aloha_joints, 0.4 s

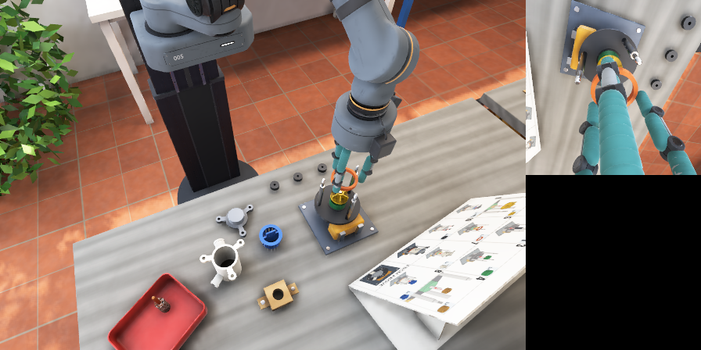R joints -33 15 44 88 -15 56 33, 590 211 1016, -1 0 -100, -50 -87 1, 56. Torso joints 884. Base. Camera 894 -88 1581, -55 20 -81, 39 92 -4
[-0.576, 0.266, 0.771, 1.544, -0.262, 0.974, 0.573, 0.44, 0.884, 0.000, 0.000, 0.000]

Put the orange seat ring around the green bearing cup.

[-0.591, 0.283, 0.861, 1.575, -0.226, 0.820, 0.623, 0.38, 0.884, 0.000, 0.000, 0.000]
